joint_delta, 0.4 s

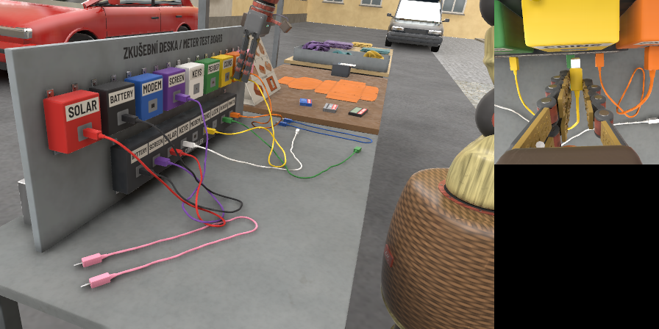R joints 34 15 22 77 5 54 -20, 612 -362 223, 21 -6 -98, -28 -96 0, 15. Torso joints 107. Base. Camera 539 814 435, 3 -92 -39, -99 -7 8

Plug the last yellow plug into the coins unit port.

R497505498494499503503490 B500500500
